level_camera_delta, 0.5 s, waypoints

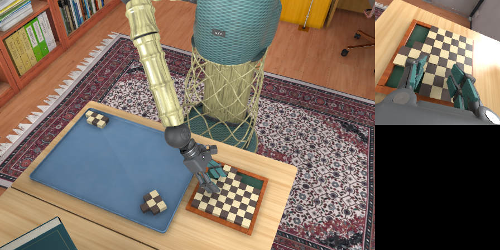R 118 999 646, 58 77 -26, -39 -1 -92, 59. Camera 1057, 1 74 67, 100 -2 0

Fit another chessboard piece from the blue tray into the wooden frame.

R500491500500500500534
